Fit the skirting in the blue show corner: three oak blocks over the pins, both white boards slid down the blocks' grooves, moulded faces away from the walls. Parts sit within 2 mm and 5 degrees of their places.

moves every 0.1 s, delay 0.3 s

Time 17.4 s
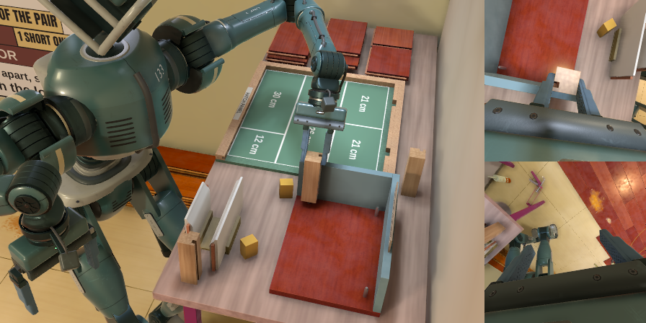C539 R428691406500600500435500424110e358661414 L542714510488588454403500526035e535663609

L500513500
L500515500
L500517500
L500518500
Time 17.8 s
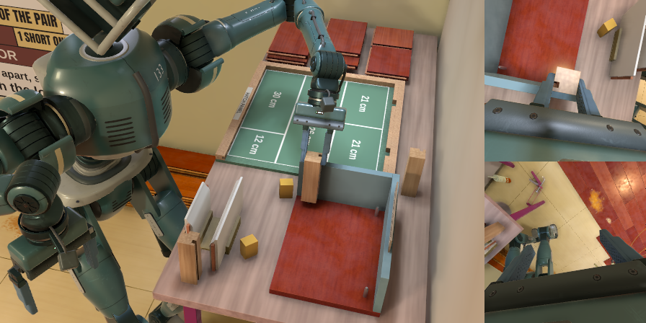C539 R428691406500600500435500424110e358661414 L542714510489588454403501526035e535663609

L501518500
L501517500
L501517500
L501517500
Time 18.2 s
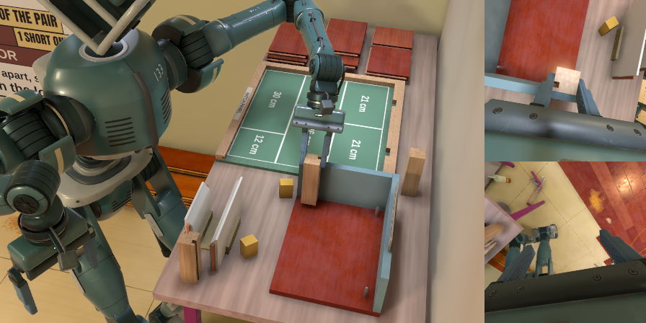C539 R428691406500600500435500424110e358661414 L542716509489588454403501526035e535664609

L500518500
L500517501
hold
hold
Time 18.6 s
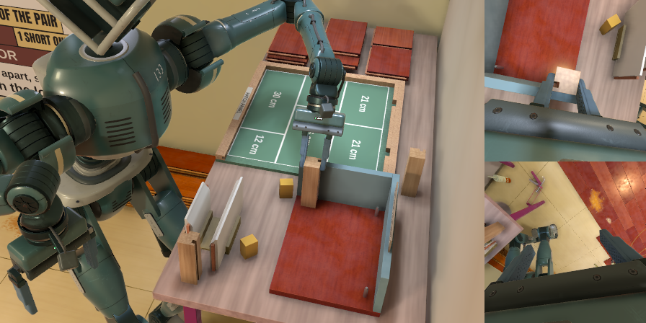C539 R428691406500600500435500424110e358661414 L542718509489588454403501526035e536664609

L500507500501500500512
L500501500
L499500500
hold
hold
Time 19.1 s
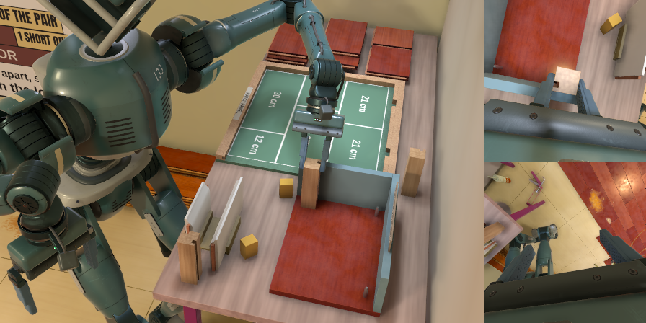C539 R428691406500600500435500424110e358661414 L542719510489588454404502526036e536665609

hold
hold
hold
L500491500
L499481499500502499500
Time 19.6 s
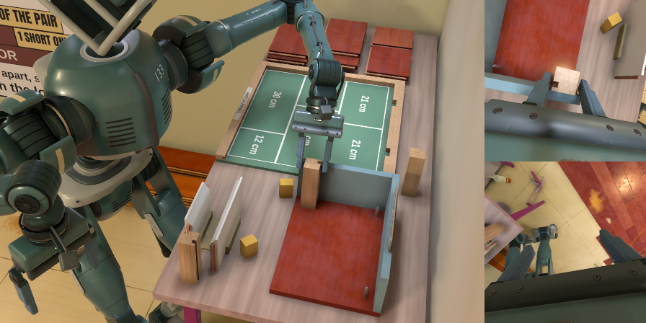C539 R428691406500600500435500424110e358661414 L541719510489588455403501526047e536664609

L490476493502508499500
L479479485505516498503
L468487476507521497500
L460496471507525497500
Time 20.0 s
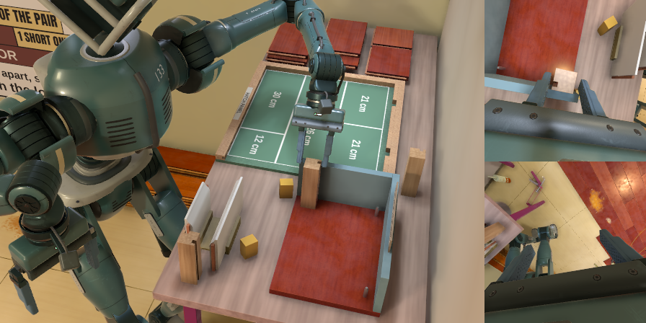C539 R428691406500600500435500424110e358661414 L540712509488589456405502531047e536662607

L457501468508528496500
L457501467507529495500
L457500467507530493500e505478434
L458501469506531492503e498480433
